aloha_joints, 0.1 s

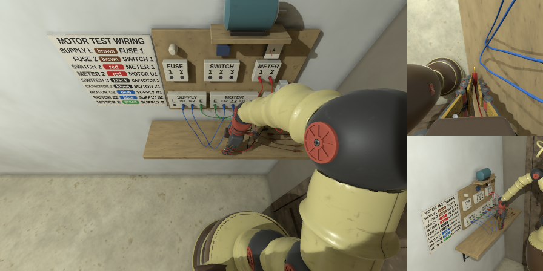R joints -2 -7 33 111 10 41 -87, 462 51 40, 3 12 -99, 99 -14 1, 11. Torso joints 120. Base. Camera 51 189 742, 59 -3 -81, -4 -100 0
[-0.042, -0.122, 0.582, 1.942, 0.177, 0.708, -1.523, 0.09, 0.120, 0.000, 0.000, 0.000]

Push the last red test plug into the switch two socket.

[-0.086, -0.198, 0.538, 1.983, 0.056, 0.739, -1.257, 0.00, 0.120, 0.000, 0.000, 0.000]
